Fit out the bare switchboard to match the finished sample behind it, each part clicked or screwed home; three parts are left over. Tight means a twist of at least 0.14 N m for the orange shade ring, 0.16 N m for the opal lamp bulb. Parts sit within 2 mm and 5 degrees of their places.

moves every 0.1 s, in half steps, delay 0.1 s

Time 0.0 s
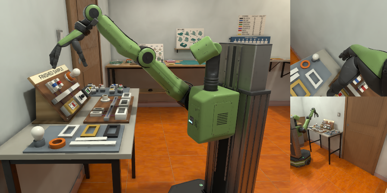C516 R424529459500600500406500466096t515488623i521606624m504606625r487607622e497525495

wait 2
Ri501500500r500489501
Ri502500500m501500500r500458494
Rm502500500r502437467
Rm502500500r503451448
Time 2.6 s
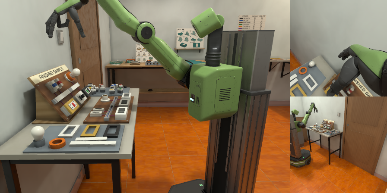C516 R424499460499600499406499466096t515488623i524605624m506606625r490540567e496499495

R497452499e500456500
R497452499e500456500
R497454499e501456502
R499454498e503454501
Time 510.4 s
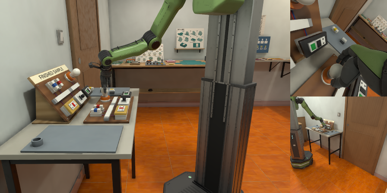C516 R436581557502600494477506597052t515513624i524580625m506580625r490540566e508509561

R500500500500500500500
hold
R500500500t500504500i500496500m500496500
Rt500505500i500495500m500495500
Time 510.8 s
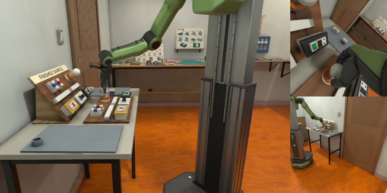C516 R436581557502600494476506597052t515513624i524580625m506580625r490540566e508509561

Ri500495500m500495500
Rt500504500i500495500m500495500
Rt500499500i500495500m500495500
Ri500495500m500495500
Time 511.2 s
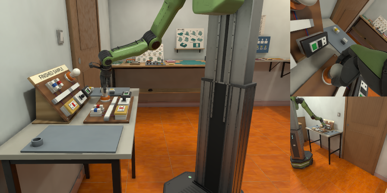C516 R436581557502600494476506597042t515517625i524574625m506574625r490540566e508509561

Rt500501500i500499500m500499500
Rt501516497i499493498m500493497r500500499
Rt502531492i498486496m499487495r500500497
Rt504540486i498481494m499482492
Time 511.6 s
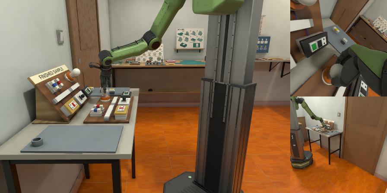C516 R436581557502600494476506597039t515517624i524571625m506571625r490540566e508509561

R500498500500502500500t504538487r500500497
R501498502500516500500t504538487i498480494m500480493r500500497
R501498502502532499500
R502498503504544499500i497480494r500500497
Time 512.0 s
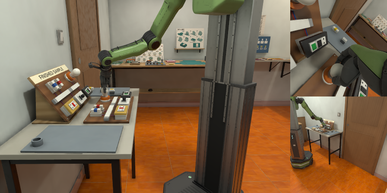C516 R436581557502600494481506598036t514520624i525570625m506571625r490540562e507509560

R504498502504550499500t508538486m499479491
R506498501506552498500t512538486r500501497
R508498502506550498500t517538487m498477491
R510498500507540500500t521537487m497476490
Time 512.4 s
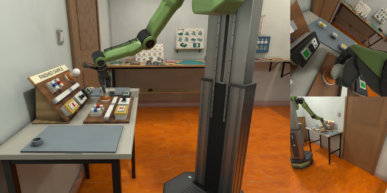C516 R435581557500600496515504599033t503522623i526568625m508573626r490540558e500507551

R510498500506530498500t524537487r500501499
R510498500504518499500t526537487m497475490
Rt528537486r500501499
hold
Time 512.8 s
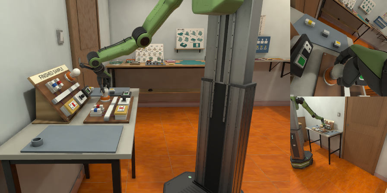C516 R435581557500600498533502594032t501523622i527566625m508573626r490542557e494504546

Rt528538486i494483494m497474489r500501499
Rt518529492i495486495m497480492
Rt508510499i498495499m499493498
R513496501503508498500t500499500i500501500m501500500r500499501
Rt500498500i500502500m501502500
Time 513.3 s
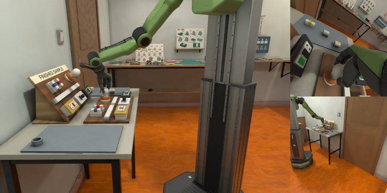C516 R435581557499600498533502594033t501522622i527567625m507574626r490543555e495504547

Rt499498500i500502500m500504500
Rt499497500i500503500m500504500
R500500500t507489501i499512500m499510500r500499504
R500500500500500500500t510491501i498514499m499506499r500499505
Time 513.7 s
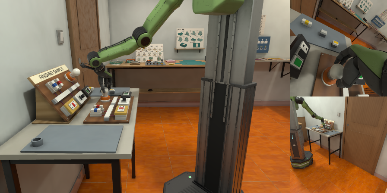C516 R437581557500600500536500593041t501518622i528571625m508577626r490542556e494504546

Rt510495501i497508500m499503499r500498506
Rt506500501m499499499r500499505
R500494500t504501501r500500504
R497472499503498501500i499499500
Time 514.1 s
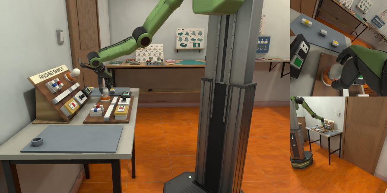C516 R437581557501600500536500593058t512510624i525583625m507583625r490540563e494504546

R496446498506496501500
R500430500507492510500r500500501
R508426502508488519500
R522428497506482527500t501500500
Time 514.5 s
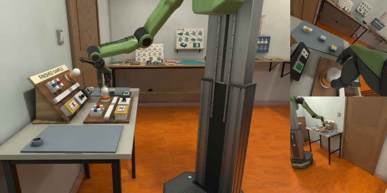C516 R436571557497600503533498594056t514511624i524582625m507582625r490540566e498505552

R534432493504478531500
R541440489500480529500
R540450485499484523500
R534464486499488516500
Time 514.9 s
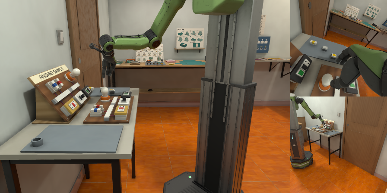C516 R441556556475597504519500598056t515511625i524582625m507582625r490540566e510507568

R518482490
hold
R499502498500500500500
hold
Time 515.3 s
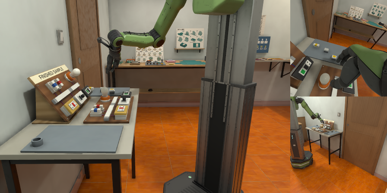C516 R446551554468595502514502599056t515511625i524582625m507582625r490540566e514506573

R500500500
hold
hold
hold
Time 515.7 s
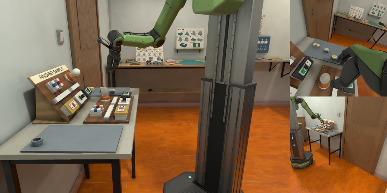C516 R446551554468595502514502599056t515511625i524582625m507582625r490540566e514506573

hold
hold
hold
hold
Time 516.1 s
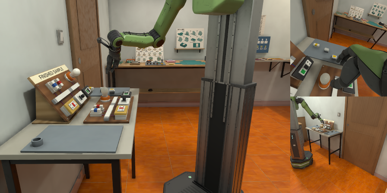C516 R445551554468595502514502599056t515511625i524582625m507582625r490540566e514506573

hold
hold
hold
hold
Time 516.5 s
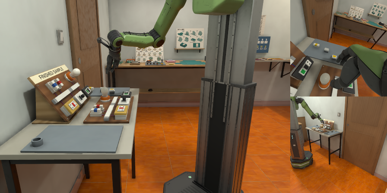C516 R445551554468595502514502599056t515511625i524582625m507582625r490540566e514506573

done
